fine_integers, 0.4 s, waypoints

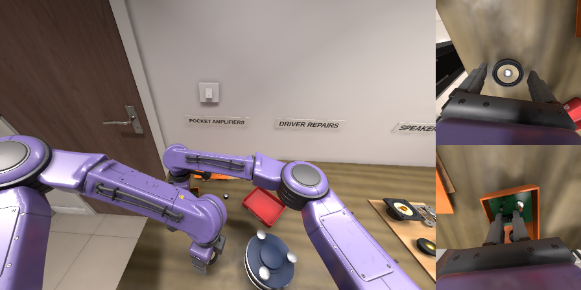R 466 130 839, 0 0 -100, -99 -14 0, 20. L 290 32 831, 0 0 -100, 93 -37 0, 83. Base. Camera 137 1 1346, 79 1 -61, 2 -100 0
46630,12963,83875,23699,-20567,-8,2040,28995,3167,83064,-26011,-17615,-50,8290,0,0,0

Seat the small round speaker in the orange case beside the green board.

46641,12969,83758,23703,-20569,-7,3539,29008,3177,83067,-25934,-17728,-50,5929,5,0,3
